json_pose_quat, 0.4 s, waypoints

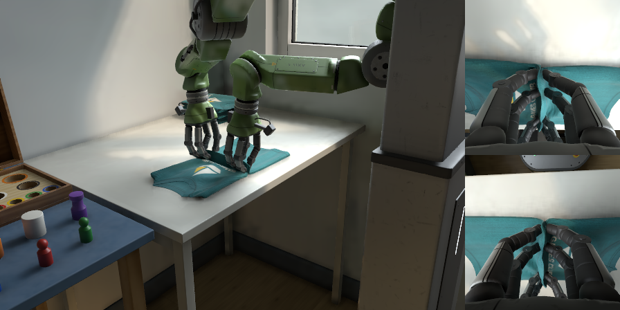R 371 -86 27, 12 0 -99, 0 100 0, 2, tips 18 -5 146, 18 12 147, -18 8 148, -18 -9 148. L 504 -88 28, -12 0 -99, 0 -100 0, 2, tips 18 5 146, 18 -13 146, -18 -9 147, -18 9 148. Base. Camera -290 725 455, 61 -71 -36, -77 -64 -3
{"right": {"position": [0.371, -0.086, 0.027], "rotation": [0.059, 0.000, 0.998, -0.001], "gripper": 0.002, "thumb": [0.018, -0.005, 0.146], "index": [0.018, 0.012, 0.147], "middle": [-0.018, 0.008, 0.148], "ring": [-0.018, -0.009, 0.148]}, "left": {"position": [0.504, -0.088, 0.028], "rotation": [0.001, 0.998, 0.001, -0.061], "gripper": 0.002, "thumb": [0.018, 0.005, 0.146], "index": [0.018, -0.013, 0.146], "middle": [-0.018, -0.009, 0.147], "ring": [-0.018, 0.009, 0.148]}, "base": [0.000, 0.000, 0.000]}

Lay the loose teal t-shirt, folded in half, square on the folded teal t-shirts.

{"right": {"position": [0.371, -0.086, 0.184], "gripper": 0.000, "thumb": [0.018, 0.028, 0.123], "index": [0.018, -0.035, 0.111], "middle": [-0.018, -0.041, 0.107], "ring": [-0.018, 0.041, 0.107]}, "left": {"position": [0.502, -0.087, 0.185], "rotation": [0.002, 0.998, 0.000, -0.061], "gripper": 0.000, "thumb": [0.018, -0.028, 0.123], "index": [0.018, 0.033, 0.112], "middle": [-0.018, 0.039, 0.108], "ring": [-0.018, -0.040, 0.107]}}
